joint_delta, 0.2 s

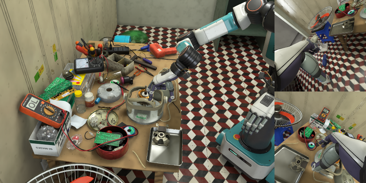R joints 56 39 -42 107 21 -101 87, 625 -231 207, 16 15 -98, 68 -73 0, 68, tips 15 5 122, 24 90 123, 7 86 123, -9 32 78, -18 32 70. L joints 15 -1 -21 144 -13 -113 12, 412 93 188, -2 0 -100, -100 0 2, 93, tips 15 10 122, 21 -103 119, 4 -105 123, -13 -106 119, -28 -102 98. Torso joints 225. Camera 1244 385 976, -48 -60 -64, -78 62 0

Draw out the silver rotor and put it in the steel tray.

R430573568557532591525483t500509500i500490500m500489500r500499499l501500500 L500500500500500500500500
